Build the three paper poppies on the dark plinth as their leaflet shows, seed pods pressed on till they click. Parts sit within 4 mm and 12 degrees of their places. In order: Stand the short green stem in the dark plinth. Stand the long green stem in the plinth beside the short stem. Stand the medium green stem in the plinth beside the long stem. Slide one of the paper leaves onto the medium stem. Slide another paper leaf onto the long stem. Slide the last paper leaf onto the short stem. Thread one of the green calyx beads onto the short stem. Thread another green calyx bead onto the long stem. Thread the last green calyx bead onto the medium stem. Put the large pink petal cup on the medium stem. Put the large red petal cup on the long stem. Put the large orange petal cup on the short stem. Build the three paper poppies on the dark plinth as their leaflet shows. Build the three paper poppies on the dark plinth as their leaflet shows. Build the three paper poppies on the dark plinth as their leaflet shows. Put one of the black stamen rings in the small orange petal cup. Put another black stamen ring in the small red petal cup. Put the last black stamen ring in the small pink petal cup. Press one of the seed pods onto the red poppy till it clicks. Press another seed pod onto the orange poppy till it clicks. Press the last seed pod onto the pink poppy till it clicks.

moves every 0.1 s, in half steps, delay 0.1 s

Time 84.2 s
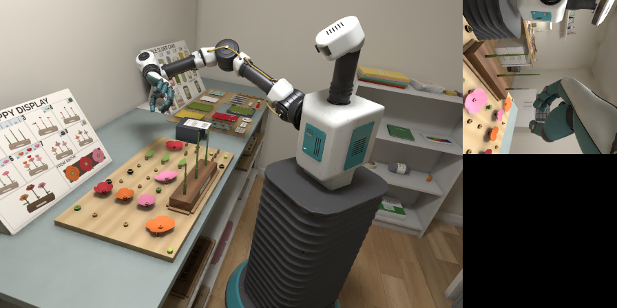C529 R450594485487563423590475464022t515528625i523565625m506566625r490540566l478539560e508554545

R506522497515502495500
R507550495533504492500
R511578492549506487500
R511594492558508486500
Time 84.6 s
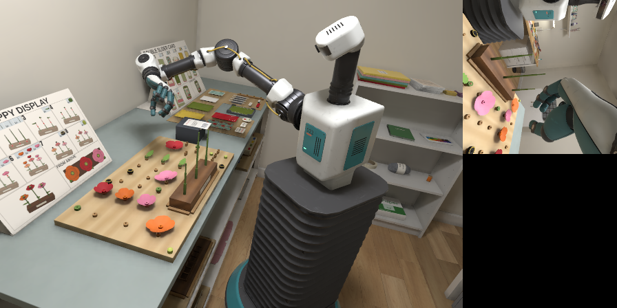C529 R450600485488571431589476460022t515528625i523565625m506566625r490540566l478539560e507554544

R513602494564508483500
R515604493566508482500
R515600493562510485500
R513590494555510490500
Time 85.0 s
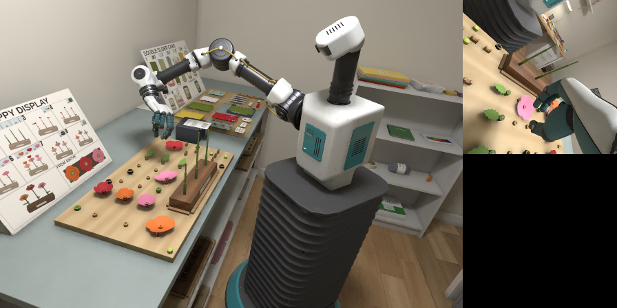C529 R453623486496595469584487447022t515528625i523565625m506566625r490540566l478539560e501552534

R511570496542508495500
R508548497524504498500
R504522499
R502506500502500500500
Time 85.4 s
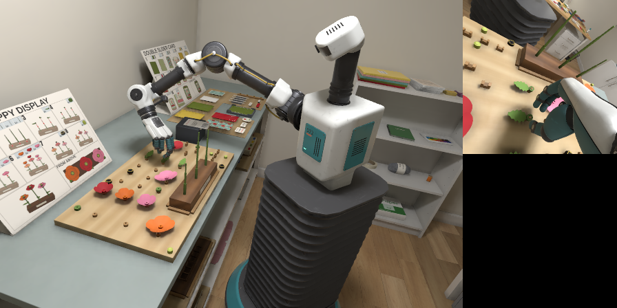C529 R454639486500600499580499441022t515528625i523565625m506566625r490540566l478539560e496554524

hold
R504496499
R504498499
R504510499
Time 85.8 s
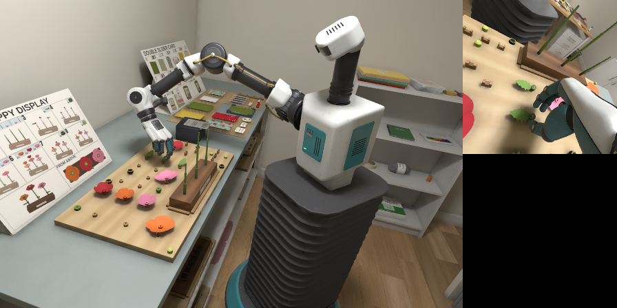C529 R454640486500600500580500441022t515528625i523565625m506566625r490540566l478539560e496555523

R504522497
R504524497
R502516500500502502500
R502506500
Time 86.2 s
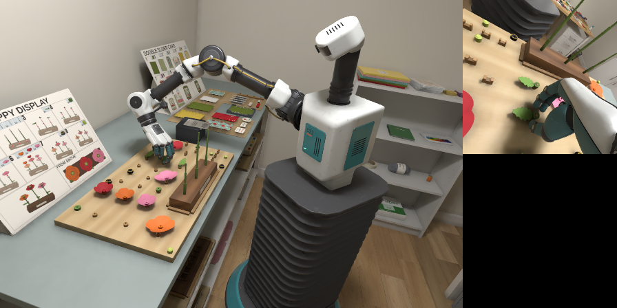C529 R454645486500600500580500441022t515528625i523565625m506566625r490540566l478539560e495556522

hold
R504496499
hold
Rt500506500i500496500m500495500
hold
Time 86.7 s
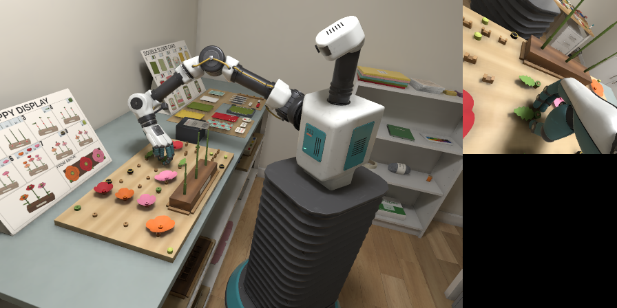C529 R454646486500600500580500440022t515528625i523565625m506565625r490540566l478539560e495557522

Rt500506500i500496500m500495500
Rt500505500i500496500m500495500
Ri500496500
Rt500503499i500499500m500498499l501500499
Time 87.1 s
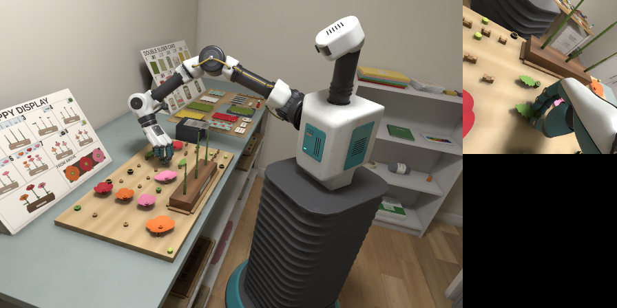C529 R454646486500600500580500440009t515535625i524560625m506559626r490540566l478539560e495557522

Rt500505498r500500497l501500498
Rt500507498i500498500m500497499l501500497
Ri500497499m500496499r500500497
Rr500500497l500500498
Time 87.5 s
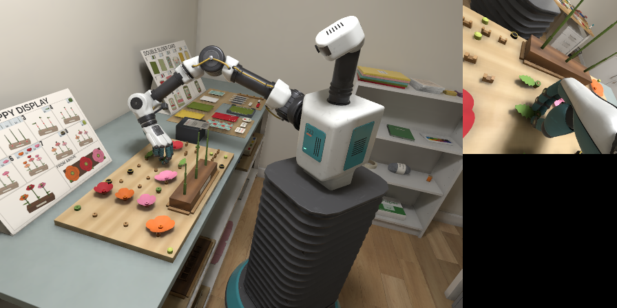C529 R454646486500600500580500440007t515536624i524559626m506559626r490540564l479539558e495557522

Rl500500498
Rr500501498
Rt501507498r500501498l500501498
R504492499
